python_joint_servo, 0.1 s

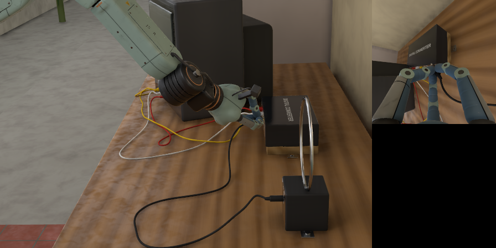R joints 33 47 88 -62 -36 -139, 654 -305 112, 85 2 -53, -53 -2 -85, 4, tips 0 -6 144, 11 4 145, -11 3 145. Torso joints 252. Base. Camera -199 -1199 569, 55 76 -35, 79 -60 -6
arm.servo_j([0.577, 0.828, 1.543, -1.087, -0.631, -2.420])
arm.gripper.move(0.004)
arm.move_thumb(0.000, -0.006, 0.144)
arm.move_index(0.011, 0.004, 0.145)
arm.move_middle(-0.011, 0.003, 0.145)
torso.move(0.252)
base.move(0.000, 0.000, 0.000)

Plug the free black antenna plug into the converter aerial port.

arm.servo_j([0.577, 0.836, 1.535, -1.090, -0.641, -2.418])
arm.gripper.move(0.000)
arm.move_thumb(0.000, -0.004, 0.142)
arm.move_index(0.000, 0.002, 0.140)
arm.move_middle(0.000, 0.001, 0.140)
